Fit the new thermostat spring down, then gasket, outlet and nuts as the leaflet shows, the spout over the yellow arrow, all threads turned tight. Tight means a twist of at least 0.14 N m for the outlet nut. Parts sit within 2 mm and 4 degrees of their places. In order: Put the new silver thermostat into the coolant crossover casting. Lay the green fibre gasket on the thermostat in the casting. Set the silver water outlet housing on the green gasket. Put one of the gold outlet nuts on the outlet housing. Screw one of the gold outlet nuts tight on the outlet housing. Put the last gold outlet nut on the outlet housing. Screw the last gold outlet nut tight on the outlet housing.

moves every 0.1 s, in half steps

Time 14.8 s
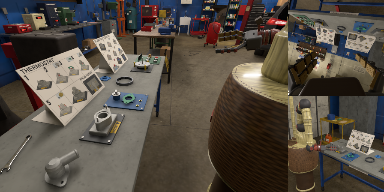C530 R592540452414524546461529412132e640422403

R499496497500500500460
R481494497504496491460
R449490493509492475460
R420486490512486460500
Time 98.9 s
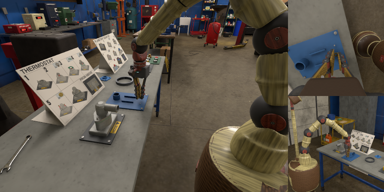C530 R494609440500600500590500456012e557478384

hold
R503466499503494507500
R501434498507488514500
R499404497510482521500
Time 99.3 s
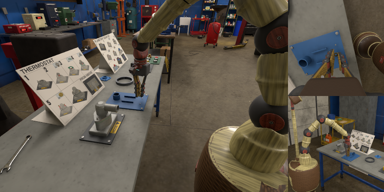C530 R493606440498600501591502458012e561474381

R498396492510478521500
R485396478515474522500
R473406458517470521500
R457430431517466518500
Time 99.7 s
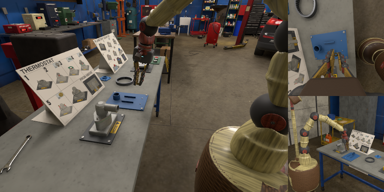C530 R490584436480597511595522477012e574466368

R446452414518464517500
R441476404517464511500
R439486400514464507500
R440494398512464501500
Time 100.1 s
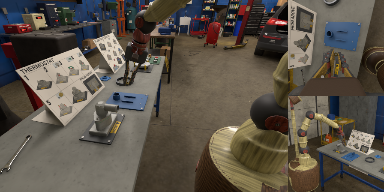C530 R478577417469594516595530505012e579463358

R442496399509462494500
R442500399504460486500
R442502399502458479500
R442504399499456473500
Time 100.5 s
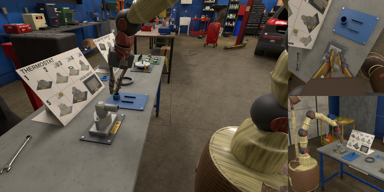C530 R465577397474596513592521532012e572464355

R442506399497454469500
R446512404492454468500
R454522414489456469500
R473538444489468476500
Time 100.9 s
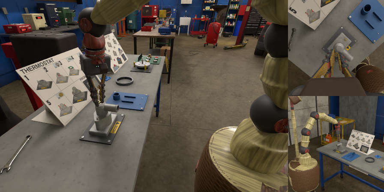C530 R453580377492600504580504560012e554470355

R489552476492480483500
R502556497
R503546502
R504528501
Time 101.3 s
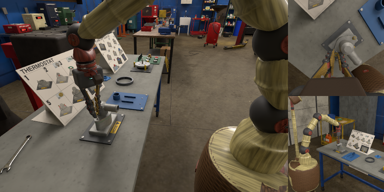C530 R451591374500600500574500567012e545475356

hold
hold
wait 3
R503496502
R506496502
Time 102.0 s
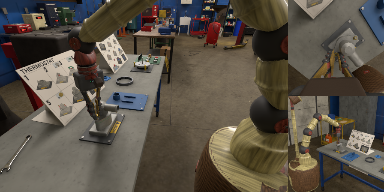C530 R451593374500600500575500567012e544476356

hold
hold
R502496501
hold
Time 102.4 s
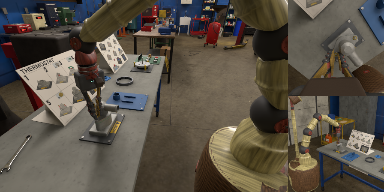C530 R452593374500600500575500567012e545476356

R502498501
R504504501498498499500
R506510502
R504510501
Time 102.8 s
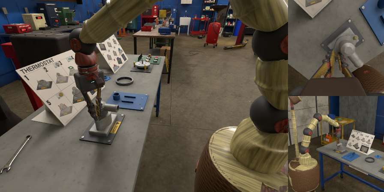C530 R452594374500600500574500567012e544476356

R503506499
hold
hold
R503498502504538501500
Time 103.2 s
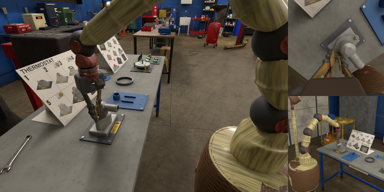C530 R452595374500600500574500567012e543477356

R503498499511574502500
R503496499515592503500
R503496499512588503510
R502496501508558503507
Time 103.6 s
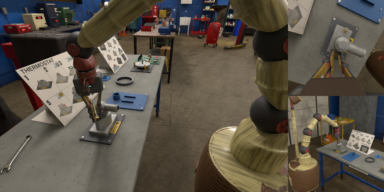C530 R452595374501600508598498517012e543476354

R503494502
hold
hold
hold
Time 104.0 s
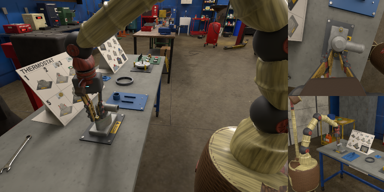C530 R452595374501600509600498507019e543476354

hold
R503500499498490499500
R503504499498480499500
R502504501500482500500
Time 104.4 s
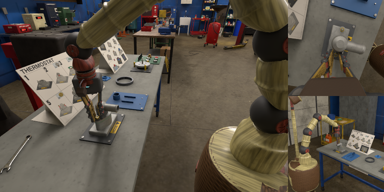C530 R452595374502600508599497514019e543477354

R502500501500492500500
hold
hold
R502496508
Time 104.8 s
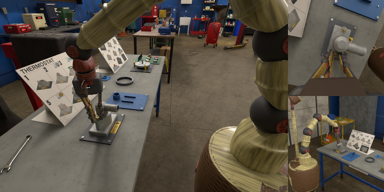C530 R452596374501600508598497517019e543477354

R499496516
R494496513
R493496503
R499498480
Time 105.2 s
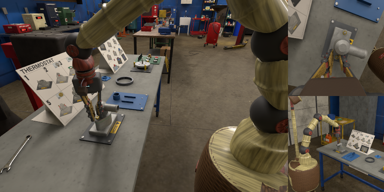C530 R451596376502600508598497517019e542478355

R507498464
R515496469
R519496489
R513496520
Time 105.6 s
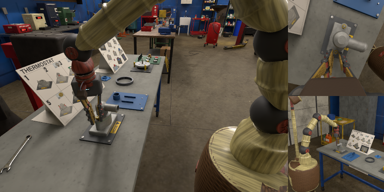C530 R452596371502600509598497517019e544476353

R502496537
R491498532
R486496510
R492498480
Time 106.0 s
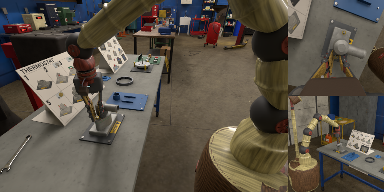C530 R451596376501600508598497517019e542477355

R505498463
R515496469
R518496491
R513496520
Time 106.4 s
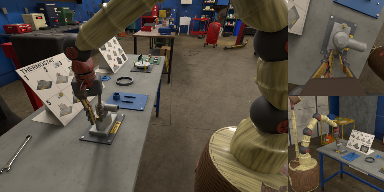C530 R452596371501600509598497517019e544476353

R502496537
R492498531
R485496509
R493498481
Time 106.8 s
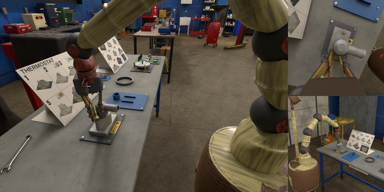C530 R451596376501600508598497517019e542477355

R504498464
R515496469
R519496489
R513496520
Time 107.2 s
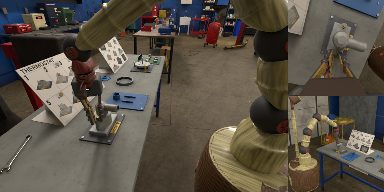C530 R453596371501600509598497517019e544476353

R501496539
R491498532
R486498510
R492498483
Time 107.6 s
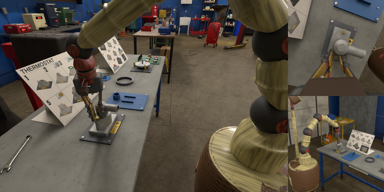C530 R451596376501600508598497517019e542477355

R504496464
R515496469
R519496489
R514496519
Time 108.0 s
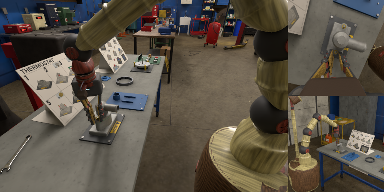C530 R453596371501600509598497517019e544476353

R501496539
R491496532
R486496510
R491496485
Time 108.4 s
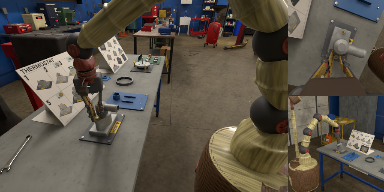C530 R451596376501600508598497517019e542477355

R504498464
R515496469
R519496489
R514496519
